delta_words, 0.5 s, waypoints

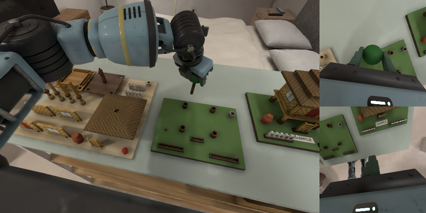R 404 183 147, 1 100 0, 98 -1 -21, 0. L 131 329 394, 34 89 32, 69 0 -73, 51. Base. Head 11 51. Camera 462, 0 78 63, 100 0 0

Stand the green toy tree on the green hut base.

R right 0 open 1 L right 105 down 6 near 61 cw 10 close 10 B500500500
